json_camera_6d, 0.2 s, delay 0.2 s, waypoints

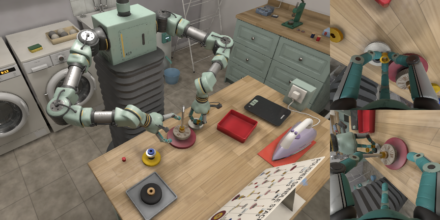R 19 79 1096, 63 22 74, -66 65 37, 109, tips 0 -63 147, 54 31 147, -54 31 147. L 179 60 1246, 0 73 68, 41 62 -67, 18, tips 0 16 146, 16 -9 146, -15 -9 146. Base. Camera 941, 0 -73 -68
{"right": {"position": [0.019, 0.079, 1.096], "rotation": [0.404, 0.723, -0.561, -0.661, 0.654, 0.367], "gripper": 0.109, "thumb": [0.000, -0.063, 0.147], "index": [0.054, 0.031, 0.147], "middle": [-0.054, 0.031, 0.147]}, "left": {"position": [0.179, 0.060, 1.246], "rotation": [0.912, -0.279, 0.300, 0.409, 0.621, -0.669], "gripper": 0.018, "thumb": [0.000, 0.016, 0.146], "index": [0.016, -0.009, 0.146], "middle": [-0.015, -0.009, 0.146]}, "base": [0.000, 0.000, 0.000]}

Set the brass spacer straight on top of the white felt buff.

{"right": {"position": [0.018, 0.079, 1.096], "rotation": [0.404, 0.723, -0.561, -0.662, 0.654, 0.366], "gripper": 0.110, "thumb": [0.000, -0.063, 0.147], "index": [0.054, 0.032, 0.147], "middle": [-0.054, 0.032, 0.147]}, "left": {"position": [0.168, 0.037, 1.256], "rotation": [0.916, -0.273, 0.293, 0.401, 0.624, -0.671], "gripper": 0.003, "thumb": [0.000, 0.007, 0.141], "index": [0.003, -0.002, 0.139], "middle": [-0.003, -0.002, 0.139]}, "base": [0.000, -0.001, -0.001]}
